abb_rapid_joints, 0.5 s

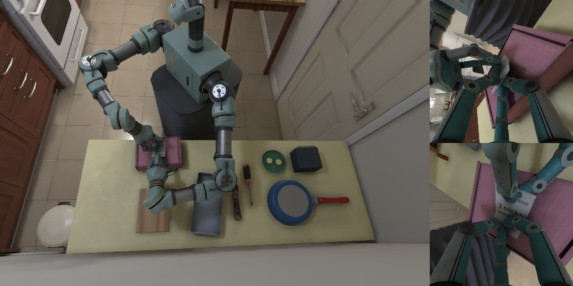R joints 91 3 -90 91 -89 80 -72, 365 165 80, -35 38 -86, 58 -63 -52, 11, tips 0 -14 147, 12 7 146, -12 7 146. L joints 61 54 -60 85 -82 121 108, 404 219 89, -49 -77 -40, -60 64 -48, 2, tips 0 8 146, 9 -6 147, -8 -3 145. Torso joints 303. Base. Camera 507 593 1079, -33 -25 -91, -76 64 10
T_ROB_R: MoveAbsJ [91.4,2.6,-90.4,91.3,-88.9,80.3,-71.8], vmax, fine, tool0;
T_ROB_R: g_MoveTo 11.3;
T_ROB_R: Set_thumb [0.0,-14.1,146.8];
T_ROB_R: Set_index [11.9,6.6,145.9];
T_ROB_R: Set_middle [-11.5,6.5,146.4];
T_ROB_L: MoveAbsJ [61.0,53.8,-59.9,85.2,-82.1,120.5,108.2], vmax, fine, tool0;
T_ROB_L: g_MoveTo 2.0;
T_ROB_L: Set_thumb [0.0,8.3,145.5];
T_ROB_L: Set_index [8.9,-5.7,146.9];
T_ROB_L: Set_middle [-7.5,-3.2,145.1];
Set_torso [303.0];
Set_base [0.0,0.0,0.0];

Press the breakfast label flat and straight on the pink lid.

T_ROB_R: MoveAbsJ [91.1,2.5,-90.7,91.2,-89.1,80.1,-71.9], vmax, fine, tool0;
T_ROB_R: g_MoveTo 13.1;
T_ROB_R: Set_thumb [0.0,-14.5,146.5];
T_ROB_R: Set_index [12.7,7.3,147.4];
T_ROB_R: Set_middle [-11.8,7.2,146.7];
T_ROB_L: MoveAbsJ [61.7,53.8,-60.6,83.5,-82.7,122.1,106.2], vmax, fine, tool0;
T_ROB_L: g_MoveTo 3.1;
T_ROB_L: Set_thumb [0.0,9.4,145.5];
T_ROB_L: Set_index [8.9,-5.8,146.9];
T_ROB_L: Set_middle [-7.7,-4.0,145.3];
